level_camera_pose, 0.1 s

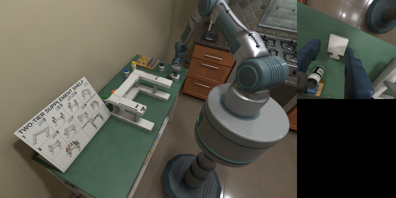R 254 783 1033, 0 100 1, -34 1 -94, 68. Base. Camera 844, 3 72 69, 100 -4 0
R563696508500600501466501406068 B500500500

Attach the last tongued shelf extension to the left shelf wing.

R563699508500600501467501406068
